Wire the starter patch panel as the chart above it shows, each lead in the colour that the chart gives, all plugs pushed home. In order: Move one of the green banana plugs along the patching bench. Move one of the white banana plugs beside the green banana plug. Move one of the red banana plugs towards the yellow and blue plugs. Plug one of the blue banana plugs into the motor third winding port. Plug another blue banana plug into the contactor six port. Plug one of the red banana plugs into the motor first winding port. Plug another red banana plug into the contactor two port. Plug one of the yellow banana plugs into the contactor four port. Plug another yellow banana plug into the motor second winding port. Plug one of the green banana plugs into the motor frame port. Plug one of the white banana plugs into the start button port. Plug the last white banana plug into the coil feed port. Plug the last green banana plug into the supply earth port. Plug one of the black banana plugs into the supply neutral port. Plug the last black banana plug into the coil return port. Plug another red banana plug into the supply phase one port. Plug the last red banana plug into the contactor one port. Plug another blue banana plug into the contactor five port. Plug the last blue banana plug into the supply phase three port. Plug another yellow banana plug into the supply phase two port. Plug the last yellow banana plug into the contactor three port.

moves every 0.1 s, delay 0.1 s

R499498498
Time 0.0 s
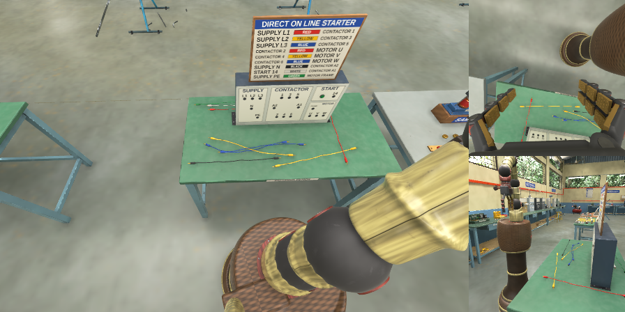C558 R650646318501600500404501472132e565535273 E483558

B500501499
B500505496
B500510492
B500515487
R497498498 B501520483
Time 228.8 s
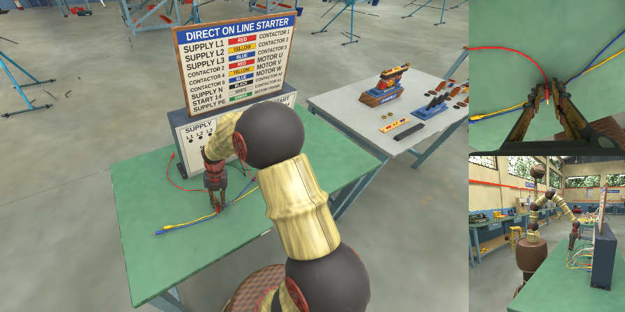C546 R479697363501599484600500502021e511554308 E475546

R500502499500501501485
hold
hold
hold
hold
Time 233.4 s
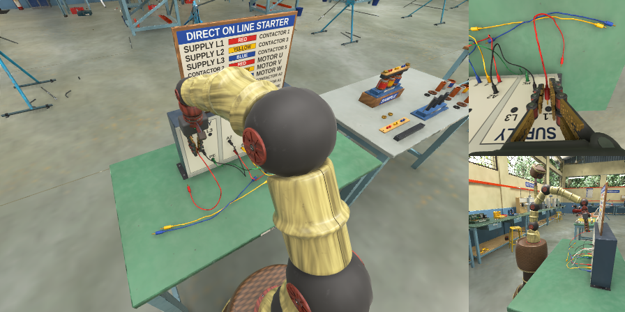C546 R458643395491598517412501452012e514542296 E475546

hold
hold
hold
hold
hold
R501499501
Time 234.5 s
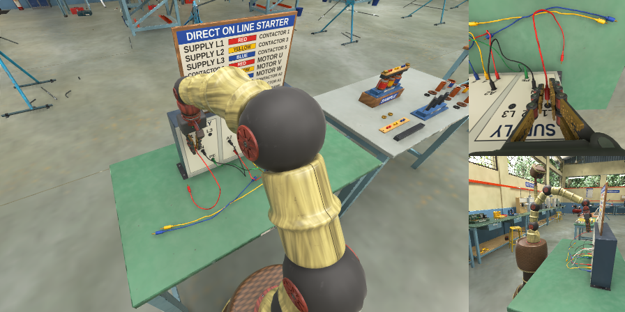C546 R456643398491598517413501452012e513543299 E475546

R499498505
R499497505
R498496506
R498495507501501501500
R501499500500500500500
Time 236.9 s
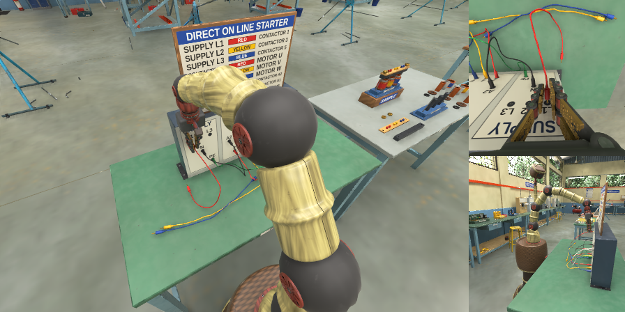C546 R455643400491598516412500452012e511544302 E475546

R502497503
hold
R501497502502500500500
R502497503
R502498503
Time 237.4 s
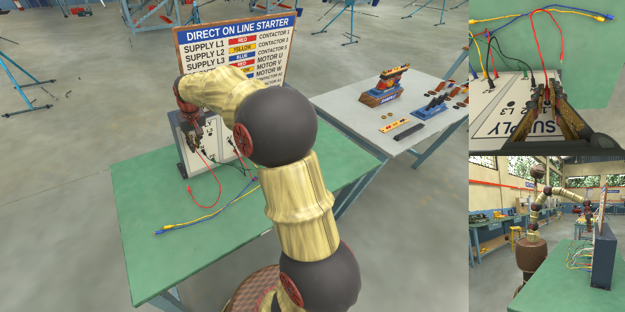C546 R456643400492598516413500452012e511544302 E475546

R501499502
R500499502
hold
hold
R499498501
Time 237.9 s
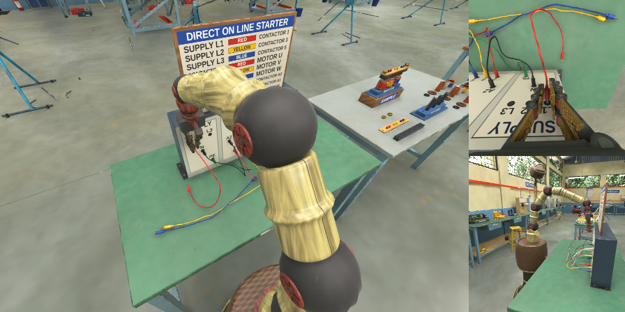C546 R455643400492598516413501451012e511544302 E475546

hold
R498498501
R499497501
R499496501
hold
R499495501
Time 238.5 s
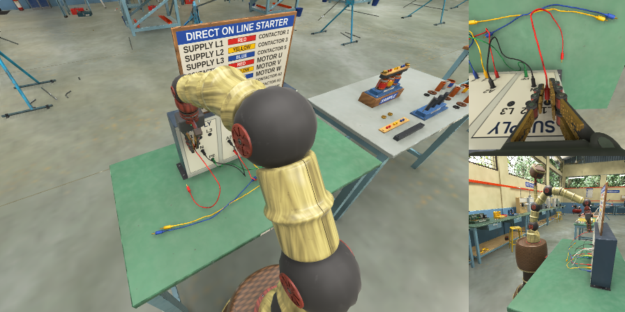C546 R455643400492598516412501452012e511544301 E475546

R500495501
R501495502
R502495502
R502496503
R503497503
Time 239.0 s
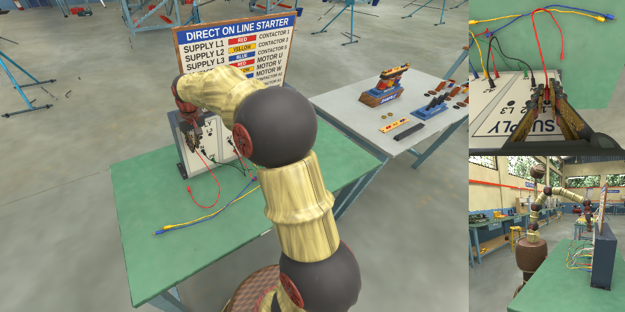C546 R456642400492598516412501452012e512544301 E475546

R503499504
hold
R503500503
R502499502
R501499502500501501500
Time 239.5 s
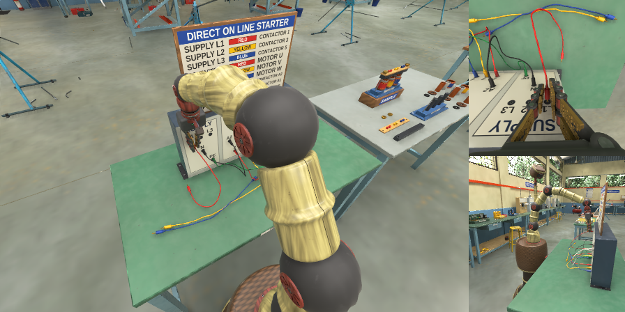C546 R456642401491598516413500451012e512544302 E475546

R500499502500501502500
R500499502500501502500
hold
R500498501
R500498502501500501500
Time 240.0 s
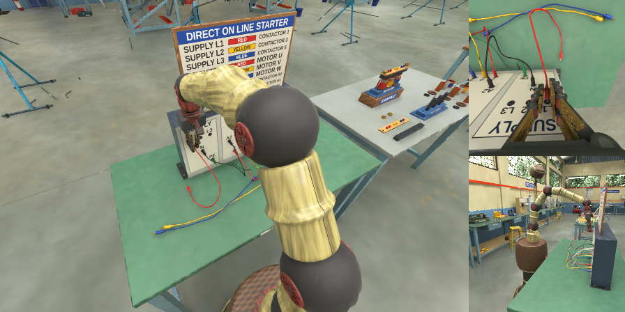C546 R455642401489598516413498451012e512544302 E475546

R499498502501500502500
R499498503502500502500
hold
R499498503
R499498504
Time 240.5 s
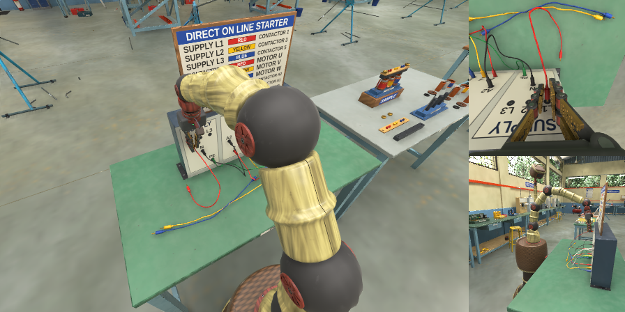C546 R455642401488598516413498451012e512544302 E475546

R498498504502501501500
R498498504
hold
hold
R499498503
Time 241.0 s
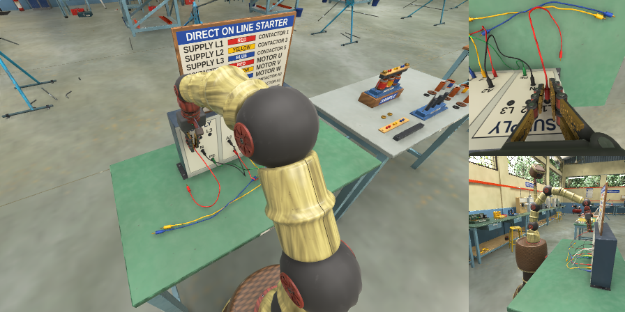C546 R455642401488598517412498452012e511544302 E475546

hold
hold
R500498502
hold
hold
hold
R500498501
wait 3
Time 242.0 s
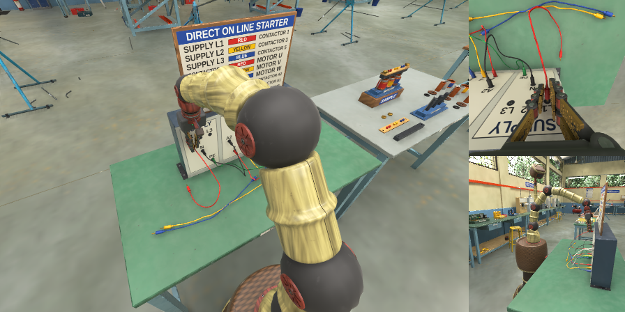C546 R455642401488598517412498452012e512544301 E475546

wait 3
R499497501
R500497501
R500497502
R501497502
hold
R501498502
hold
R501499502
R501500502
R500500502
R499500501
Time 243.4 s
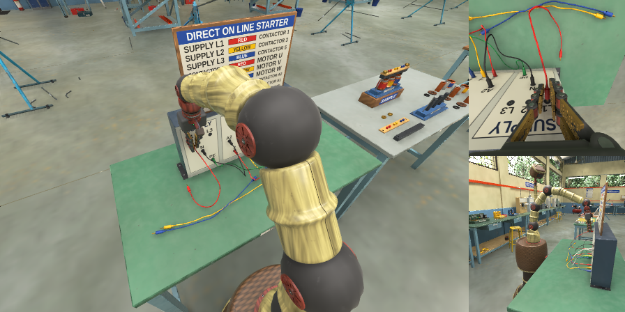C546 R455643401488598517412498452012e512544301 E475546

hold
hold
R498499501
R498499500
hold
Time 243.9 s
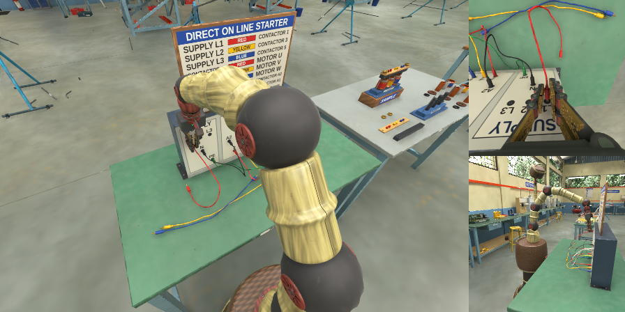C546 R454643401488598518412498452012e512544301 E475546

R498498500
R499497501
R499496500
hold
R500496501
R500496502
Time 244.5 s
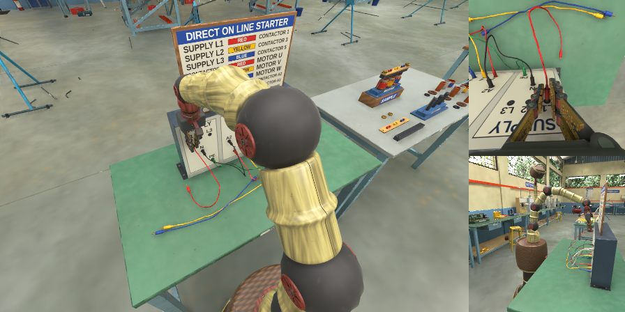C546 R455642400488598517412498452012e512544300 E475546

R501497502
R502497502
R502498503
R502499503
R503500503
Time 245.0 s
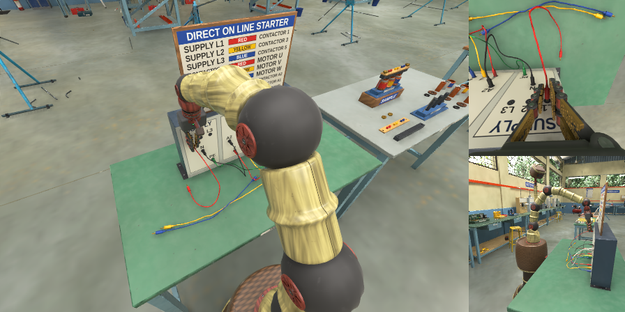C546 R455642401488598517412497452012e513544301 E475546

R503501503
R503503503
hold
R502504503
hold
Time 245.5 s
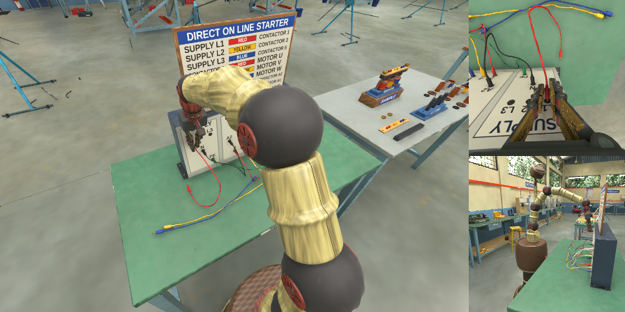C546 R456642402487598518413497451012e513544301 E475546

R501503502500501500500
R500502501500501501500
R499501501
R499499500499501501500
R498498500
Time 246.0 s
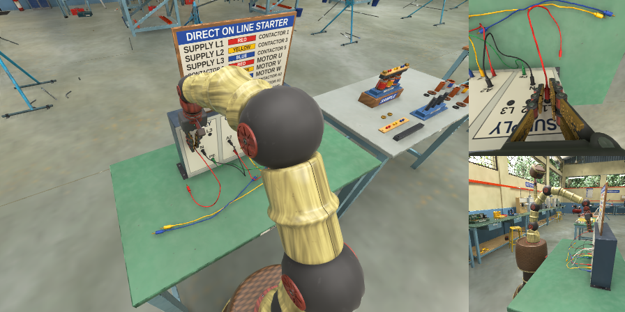C546 R455642401486597517413496451012e512544301 E475546

R498497500500501501500
hold
R499497500
R499497500502499500500
hold
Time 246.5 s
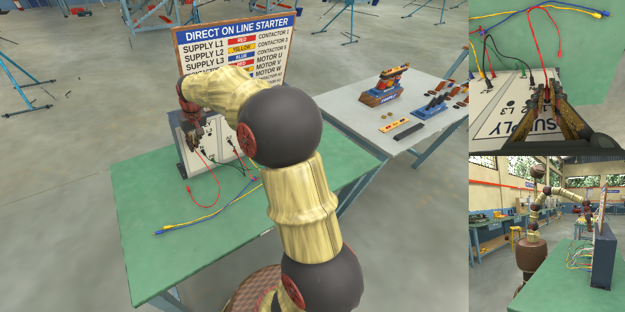C546 R455642400486598516412496453012e512544300 E475546

R498498500
R497498499
hold
R496497499
R495497499
